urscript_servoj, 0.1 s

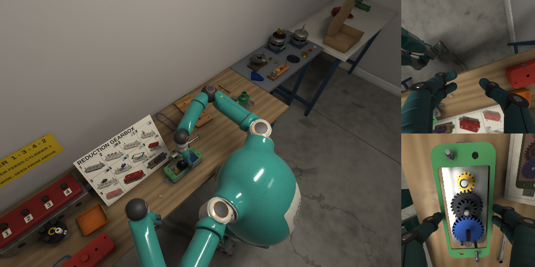R joints 121 42 -79 114 -82 85 -66, 386 6 64, -1 0 -100, 96 -28 -1, 89, tips 0 -56 145, 12 50 146, -12 50 146. L joints 135 125 -82 131 -63 105 89, 297 397 198, -1 0 -100, 62 78 -1, 40, tips 0 29 145, 12 -28 147, -12 -28 146. Torso joints 387. Base. Camera 10 514 1195, 28 -52 -81, -87 -50 2
servoj([2.1036, 0.7339, -1.3826, 1.9931, -1.4260, 1.4762, -1.1476]) # right
rq_move(76) # right
set_thumb([0.000, -0.056, 0.145]) # right
set_index([0.012, 0.050, 0.146]) # right
set_middle([-0.012, 0.050, 0.146]) # right
servoj([2.3508, 2.1880, -1.4334, 2.2836, -1.0932, 1.8371, 1.5466]) # left
rq_move(175) # left
set_thumb([0.000, 0.029, 0.145]) # left
set_index([0.012, -0.028, 0.147]) # left
set_middle([-0.012, -0.028, 0.146]) # left
set_torso([0.387])
set_base([0.000, 0.000, 0.0000])

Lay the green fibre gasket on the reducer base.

servoj([2.0773, 0.7247, -1.4019, 1.9968, -1.4624, 1.4578, -1.1407]) # right
rq_move(106) # right
set_thumb([0.000, -0.051, 0.146]) # right
set_index([0.012, 0.047, 0.147]) # right
set_middle([-0.012, 0.046, 0.146]) # right
rq_move(174) # left
set_index([0.012, -0.028, 0.146]) # left
set_base([0.000, 0.000, -0.0001])
